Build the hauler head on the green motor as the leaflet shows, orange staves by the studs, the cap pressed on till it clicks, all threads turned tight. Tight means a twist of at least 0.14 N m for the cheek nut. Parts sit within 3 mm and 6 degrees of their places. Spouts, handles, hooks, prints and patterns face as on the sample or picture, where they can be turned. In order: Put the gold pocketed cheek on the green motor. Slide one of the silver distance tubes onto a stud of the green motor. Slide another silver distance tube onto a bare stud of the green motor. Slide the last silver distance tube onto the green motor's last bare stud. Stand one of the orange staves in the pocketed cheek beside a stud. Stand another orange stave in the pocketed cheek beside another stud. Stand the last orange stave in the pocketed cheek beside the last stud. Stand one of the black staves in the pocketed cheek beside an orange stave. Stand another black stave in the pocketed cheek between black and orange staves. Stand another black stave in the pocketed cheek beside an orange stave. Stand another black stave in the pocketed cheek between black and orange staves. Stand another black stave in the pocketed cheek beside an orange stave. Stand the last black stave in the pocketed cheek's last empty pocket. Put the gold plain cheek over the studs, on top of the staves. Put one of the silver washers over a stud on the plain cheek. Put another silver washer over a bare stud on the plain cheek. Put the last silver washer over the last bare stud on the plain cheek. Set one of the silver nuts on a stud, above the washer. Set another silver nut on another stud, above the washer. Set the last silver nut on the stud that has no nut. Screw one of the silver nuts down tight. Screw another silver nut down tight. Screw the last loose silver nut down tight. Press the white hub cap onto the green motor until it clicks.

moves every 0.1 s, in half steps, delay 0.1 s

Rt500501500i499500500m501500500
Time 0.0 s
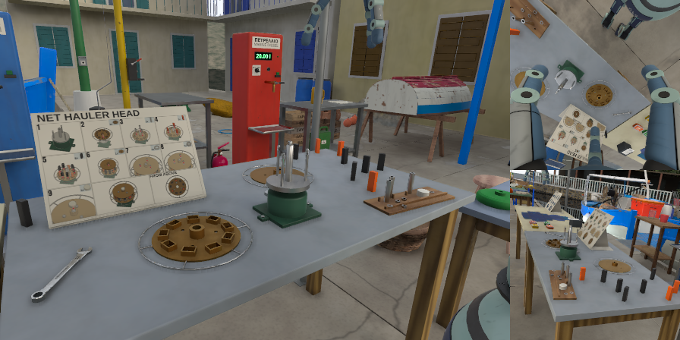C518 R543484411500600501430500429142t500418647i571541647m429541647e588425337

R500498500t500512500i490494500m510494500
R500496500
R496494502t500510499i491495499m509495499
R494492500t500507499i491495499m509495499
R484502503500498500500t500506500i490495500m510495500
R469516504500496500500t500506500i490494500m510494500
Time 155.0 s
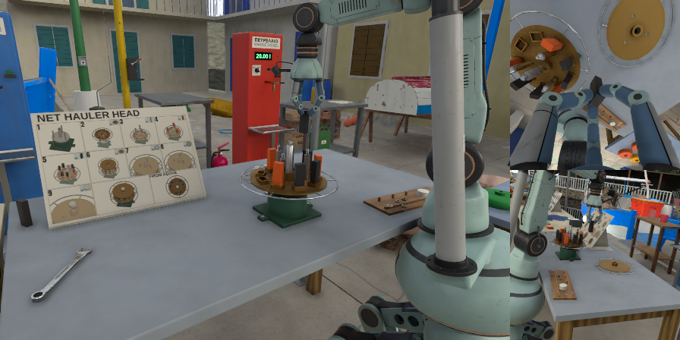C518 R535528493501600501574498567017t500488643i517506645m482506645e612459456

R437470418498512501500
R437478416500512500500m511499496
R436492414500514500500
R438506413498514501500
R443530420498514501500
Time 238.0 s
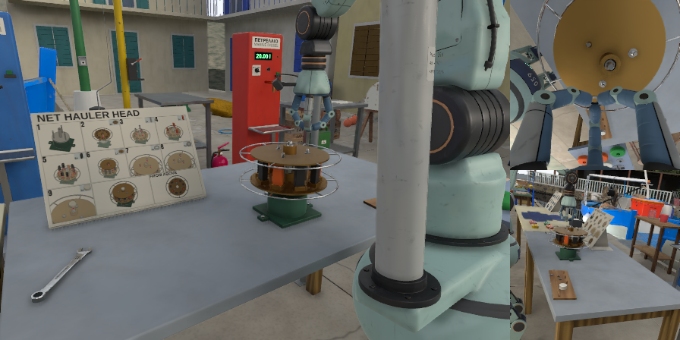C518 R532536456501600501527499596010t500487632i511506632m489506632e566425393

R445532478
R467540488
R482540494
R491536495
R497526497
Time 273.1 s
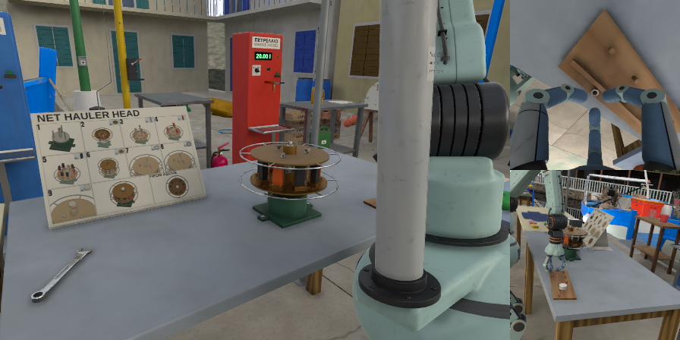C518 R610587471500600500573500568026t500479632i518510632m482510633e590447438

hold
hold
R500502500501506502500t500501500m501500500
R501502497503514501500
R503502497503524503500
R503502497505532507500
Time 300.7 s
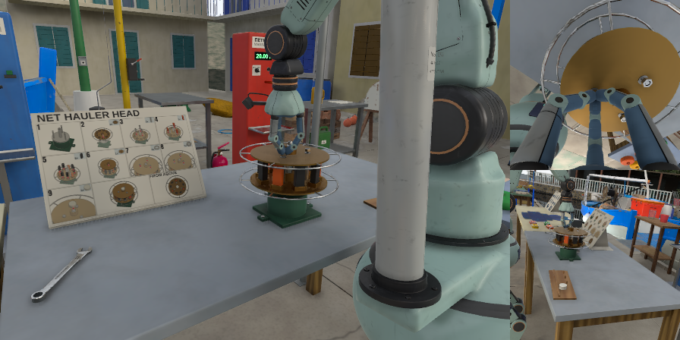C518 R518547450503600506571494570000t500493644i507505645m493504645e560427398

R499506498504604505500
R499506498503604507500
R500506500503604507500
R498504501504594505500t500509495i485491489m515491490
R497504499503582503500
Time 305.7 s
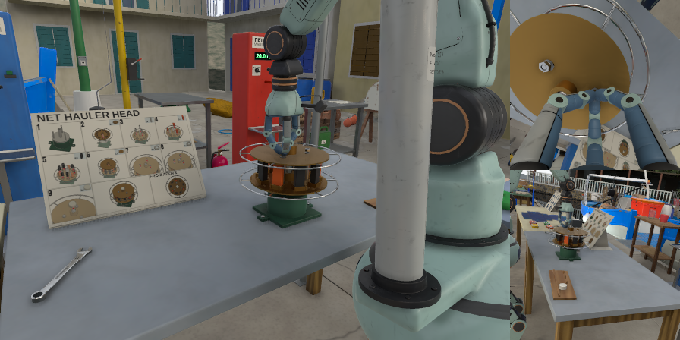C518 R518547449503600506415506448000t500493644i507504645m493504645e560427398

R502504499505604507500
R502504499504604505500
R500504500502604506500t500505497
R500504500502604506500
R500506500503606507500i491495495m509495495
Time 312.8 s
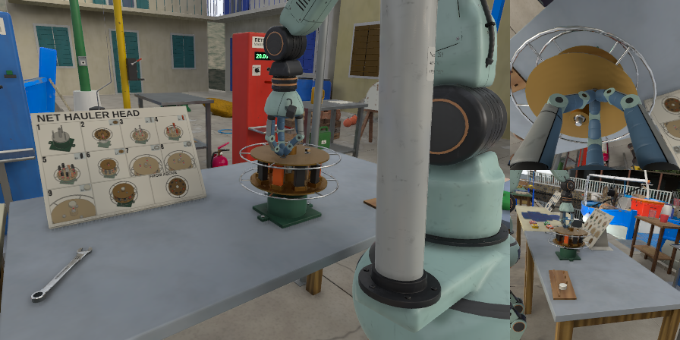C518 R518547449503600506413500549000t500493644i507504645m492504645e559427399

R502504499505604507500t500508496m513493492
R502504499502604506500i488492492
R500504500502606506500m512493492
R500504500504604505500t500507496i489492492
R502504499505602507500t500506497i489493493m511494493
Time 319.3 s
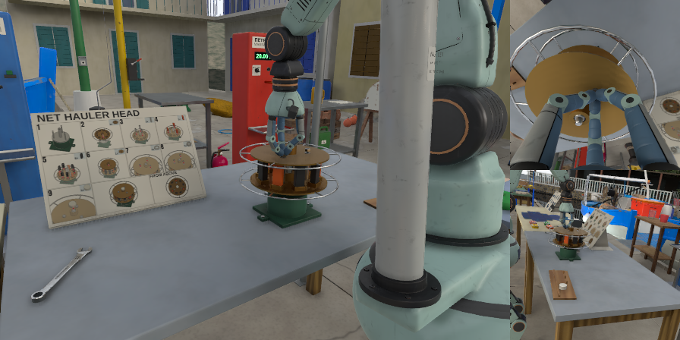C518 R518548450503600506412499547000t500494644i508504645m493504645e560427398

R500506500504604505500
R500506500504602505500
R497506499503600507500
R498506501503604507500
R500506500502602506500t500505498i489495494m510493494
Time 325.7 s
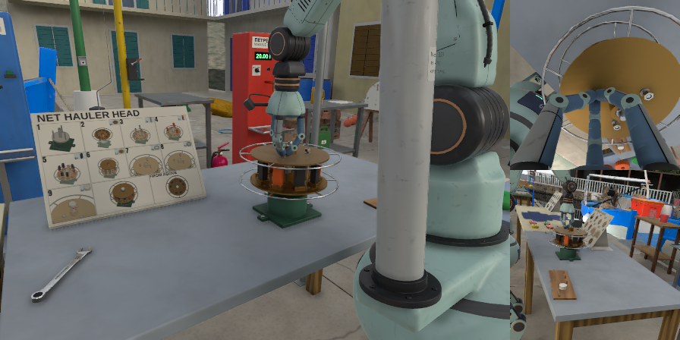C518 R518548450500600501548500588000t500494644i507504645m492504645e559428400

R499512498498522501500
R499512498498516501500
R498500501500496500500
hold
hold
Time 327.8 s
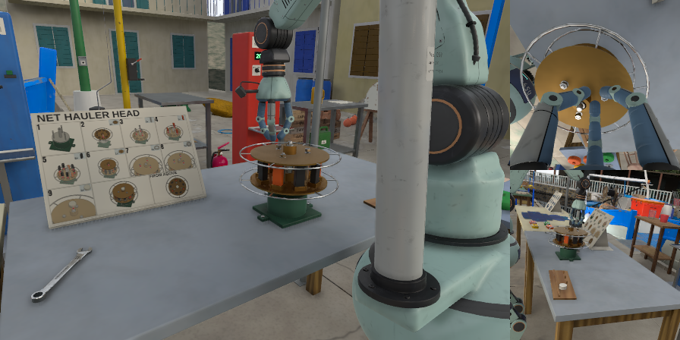C518 R513541467504600494515505599017t500484646i514509647m486508647e553433411

R513504510497444503500
R503504503498428505500
R500506500498414505500
R499504498496404506500
R500504500496398506500
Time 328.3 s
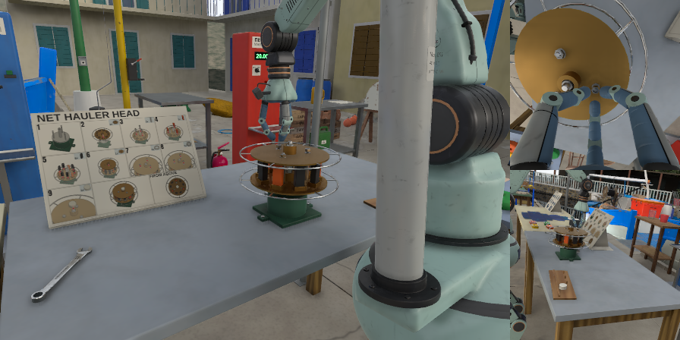C518 R516542470504600494457507590017t500484646i514509647m486508647e553434413

R500504500496398506500
R500504500496398506500
R500504500496396506500
R500504500494396507500
R500504500494396507500
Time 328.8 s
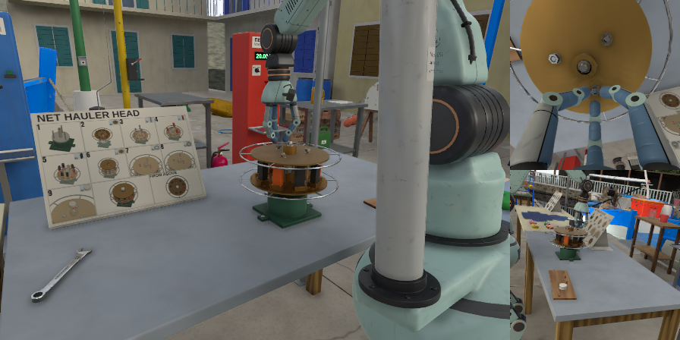C518 R516544470504600495401505515017t500484646i514509647m486508647e553434413

R500504500496398506500
R500506500497398508500
R500506500497398508500
R500504500496398506500
R499502498496396506500
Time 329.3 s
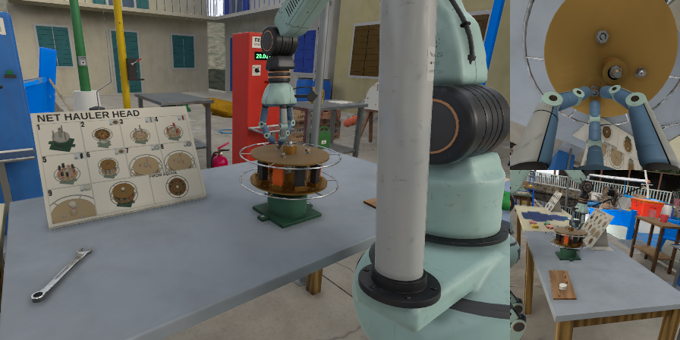C518 R516545470503600494433498426017t500484646i514509647m486508647e553434414

R499502498496400506500
R502502499496410506500
R500502500495420504500
R500500500497440503500
R500500500499462503500t500505500i495497500m505497500
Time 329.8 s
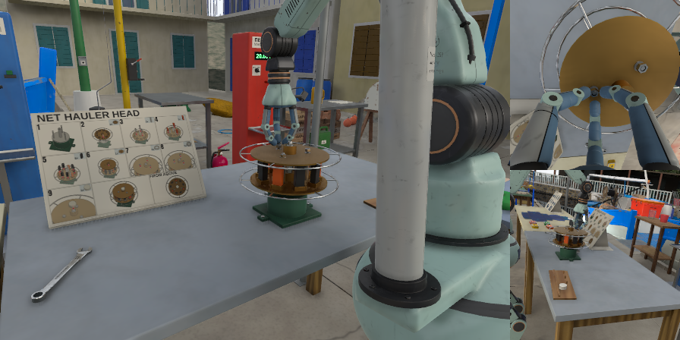C518 R516545470504600494517493402017t500484646i514509647m486508647e552434414

R500506500
R500512500t500505500
R500510500500502500500t500506497i492495495m509495495
Rt500501500i499499499m501500499
Ri499499500
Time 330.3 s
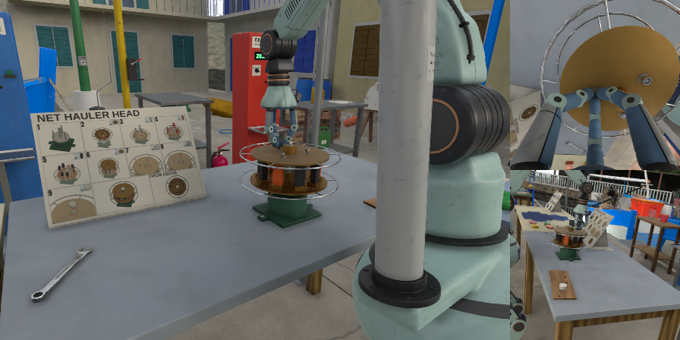C518 R516547470504600494533493406005t500490646i509506646m491505646e552435415

Rt500501499i498499499m502499499
R500504500500504500500t500505497i495497498m506496497
R500504500501524497500
R500504500501546497500
R500506500503574497500i495497497m506497497
R500506500504596494500t500503499i493497496m507496496
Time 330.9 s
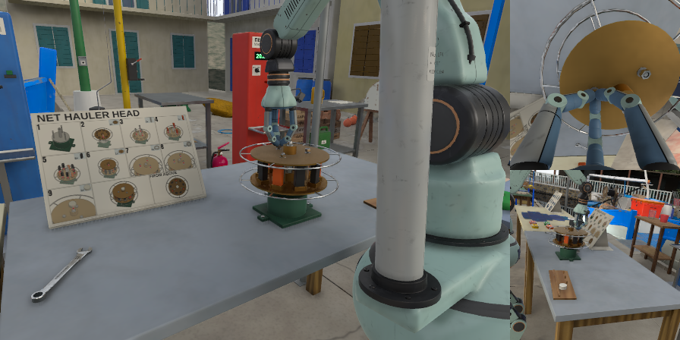C518 R516546470504600494516494402001t500492644i508504645m493504645e552435415

R500506500503606492500t500504499i492496496m508495496
R502506499503608492500t500505498i491496495m509495495
R502506499505608491500i490495494m510494494
R502506499505608491500t500506497i490494493m511494493
R502506499504606494500i489494493
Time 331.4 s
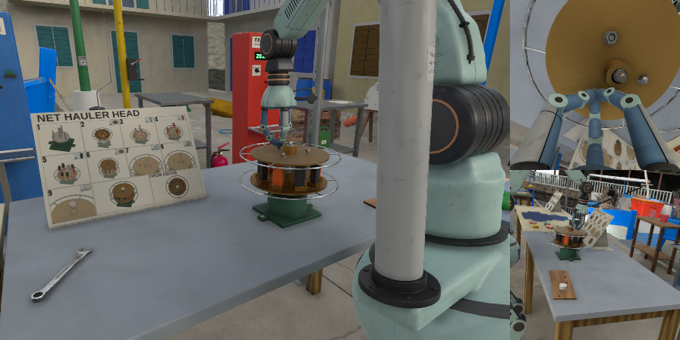C518 R516546470504600495428499431000t500492644i507504645m493504645e552435415

R502506499504606494500i490495494m511495494
R504506498503608492500t500505497i491495494m510495494
R504506498503610492500i491495495m510495495
R503506497503608492500i492495495m509495495
R503506497504608494500t500505498
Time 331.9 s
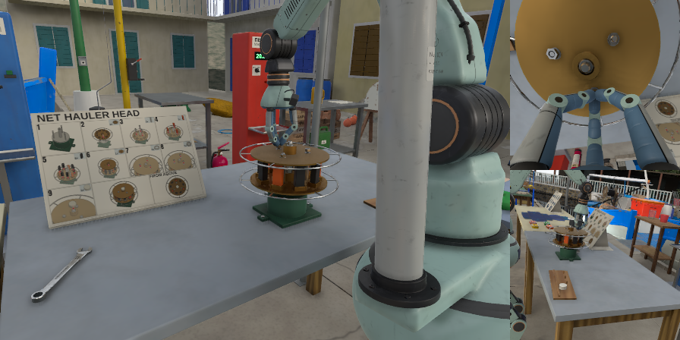C518 R516546471504600495403505524000t500492644i507504645m493503645e552435415

R501506497504610494500i491495495m510495495
R501506497503610492500m510495494
R501506497503608492500i492495495m510495495
R500506496503608492500t500503498i493496496m508496495
R500506496504606494500i494496496m507497496
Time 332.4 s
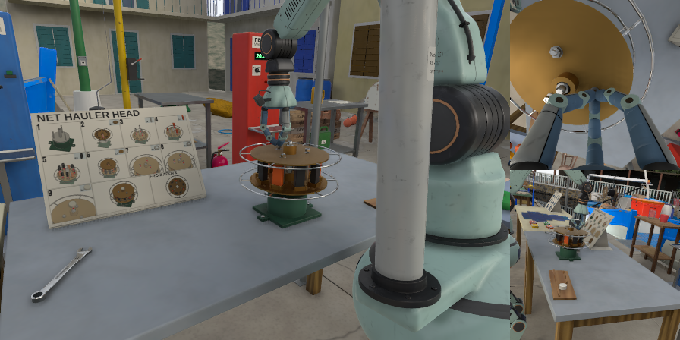C518 R516546471504600495469506595000t500493645i507504645m493504645e552435415

R501506497504608494500t500501499i495496497
R501506497504608494500t500502499
R498506496503608492500t500504498i493495496m509495495
R498506496503608492500t500505498i491494495m510494494
R498506496504608494500m511494494
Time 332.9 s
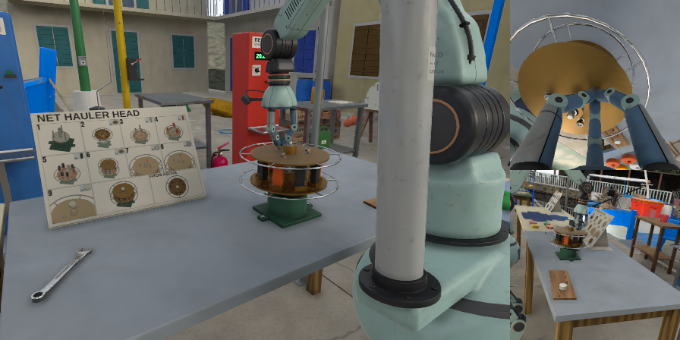C518 R516547471504600495563501577000t500493644i507505645m493504645e552435415

R499506498504606494500
R499506498504608494500t500504498i492494495m510494494
R499506498504608494500t500503499i493495496m508495495
R499506498504608494500t500502499i494496496m507496496
R499506498503598492500t500501499i495496497m506496496
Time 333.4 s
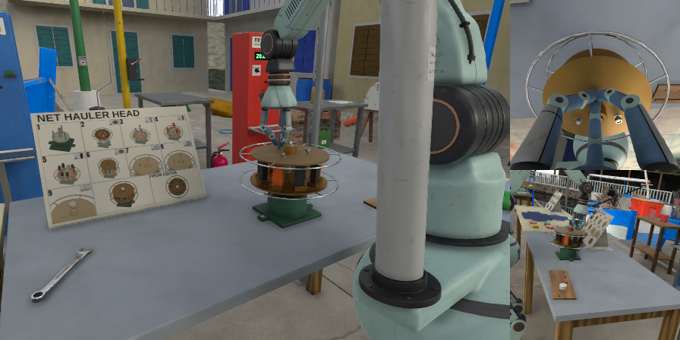C518 R517547471504600495599496488000t500493644i507505645m493504646e552435415

R499506498502582495500i496496497m505497497
R499506498503558497500t500499500i498498498m503498498
R499506498501534497500t500494502i503501500m497501500
R497500499499502498500t500492502i506503501m494504501
R498494501498474501500t500491503m493504502
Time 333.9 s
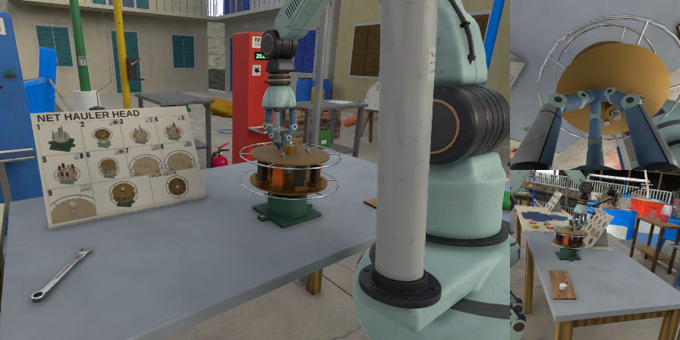C518 R517547470504600495571494430001t500492644i508505645m493504645e552435415

R500494500497446503500t500493502
R502498499496426506500t500498501i502501501
R500500500496410506500
R500500500496402506500
R500500500496400506500
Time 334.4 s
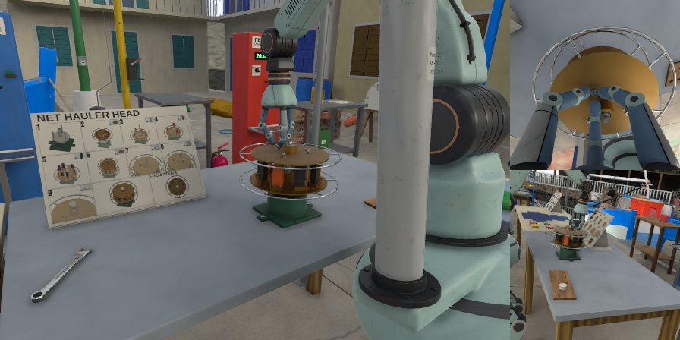C518 R516546470504600494598495479016t500484647i513508646m486508647e552434414

R500500500496398506500
R500500500496398506500
R500500500494398507500
R500500500494398507500
R500500500496398506500
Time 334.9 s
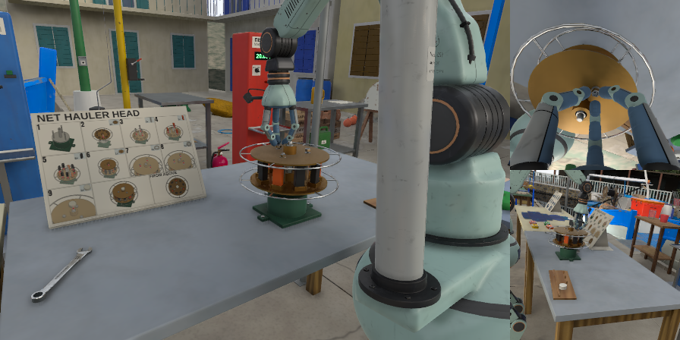C518 R516546470504600494572501569016t500484647i514508647m486508647e552434414

R500500500496398506500
R500500500494398507500
R500500500494398507500
R500500500496398506500
R500500500496398506500
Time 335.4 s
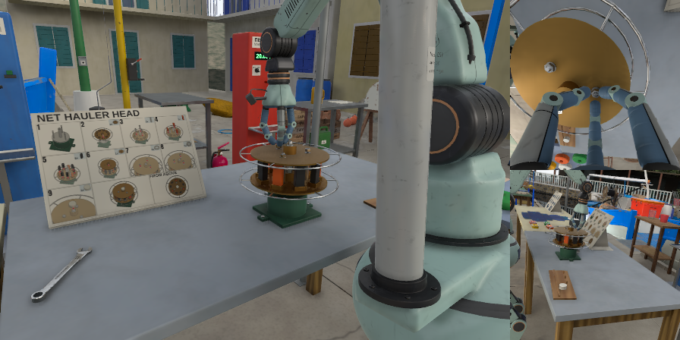C518 R516546470504600494483507598016t500484647i514508647m486508647e552434414

R500500500494398507500
R500500500494398507500
R500500500496396506500
R500500500496398506500
R500500500494398507500
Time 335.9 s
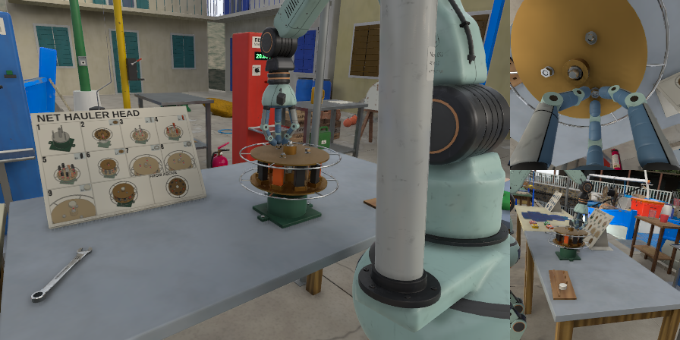C518 R516546470504600494409506541016t500484647i514508647m486508647e552434414

R500502500494398507500
R500502500497398508500
R500500500497396508500
R500500500496398506500
R500502500496406506500
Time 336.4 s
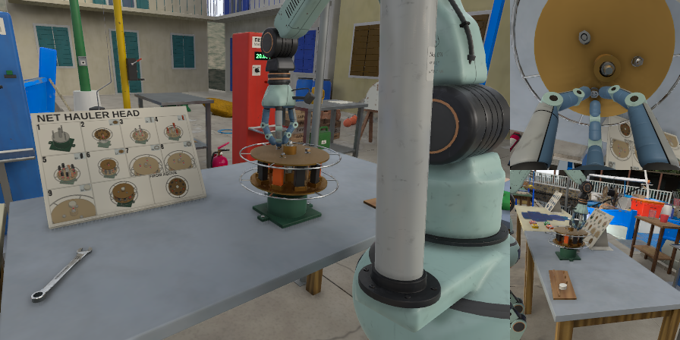C518 R516546470504600494415500447016t500484647i514508647m486508647e552434414

R500504500496414506500t500505500i496498500m505497500
R500506500497434503500
R500508500499456503500t500503499i496498498m505497498
R500506500501480502500t500505497i493496496m507496495
R500504500500494500500m506496496
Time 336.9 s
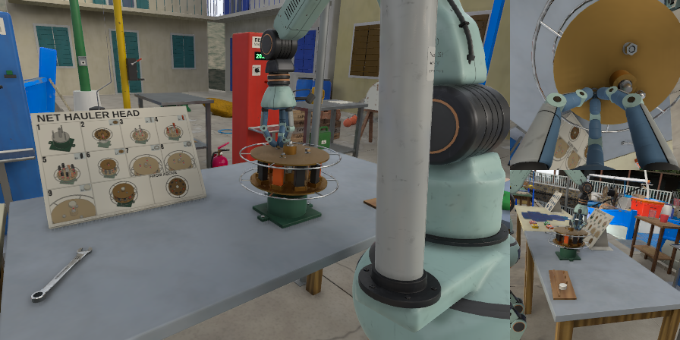C518 R516547470504600494469496405008t500488647i510506646m490506647e552435415

Rt500505498m506496497
Ri497498499m504497499
R500504500500504500500t500503499i495497498m505497498
R502504499502524499500t500503499i494497497m506496497
R502504499501548497500t500504498i492496496m507496496
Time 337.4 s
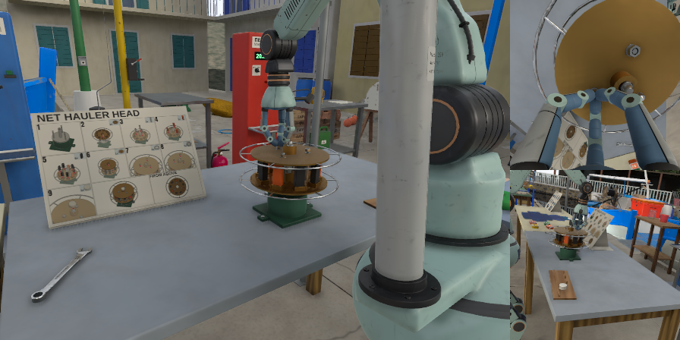C518 R516547470504600494471496404001t500491644i508504645m493505645e552435415

R500504500502572495500t500504498m508495495
R500506500504592494500t500505498i491495495m509495495
R502506499504602494500t500506497i490495494m510494494
R502506499503604492500t500507496i489494493m511494493
R502506499503602492500t500508496i488493492m512493492
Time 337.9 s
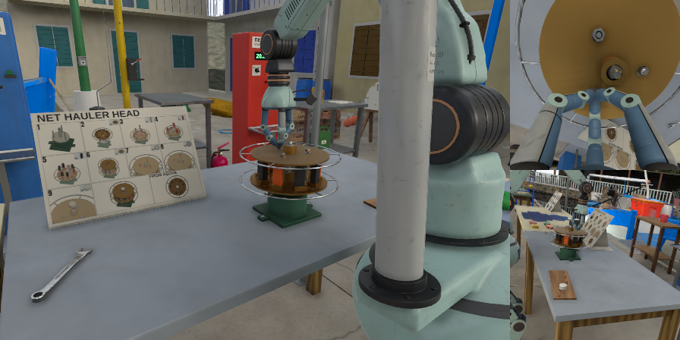C518 R516547470503600495416500445000t500492644i507504645m493504645e552435415

R502506499504604494500i487493492m513493492
R504504498504606494500t500509495i487492491m514493491
R504504498503604492500
R503506497503604492500i487492492
R503506497504604494500t500508496i488493492m513493492
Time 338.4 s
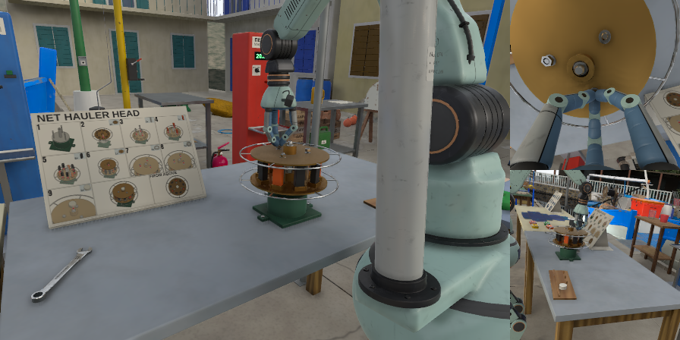C518 R516547471504600495407505537000t500493644i507504645m493503645e552435415

R503506497502602495500
R503506497501604493500t500507496i489493493
R501506497503604492500m512494492
R500506496503604492500t500506497i490494494m511494493
R500506496504604494500
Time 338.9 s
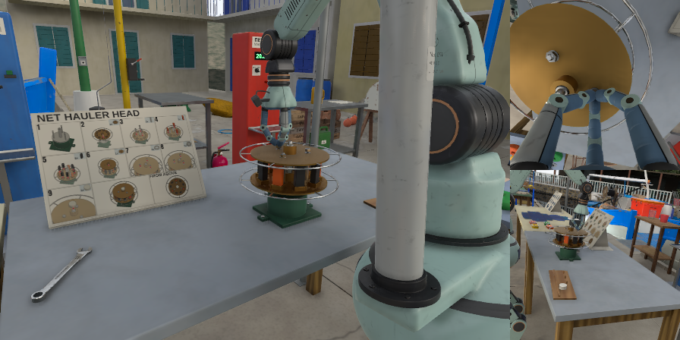C518 R516547471504600495478506597000t500493644i506504644m493504645e552435415

R500506496504604494500i491494494
R500506496503602492500t500505497m511494494
R500506496501606493500i491494495m510494494
R500506496502604495500
R500506496504604494500m510494494
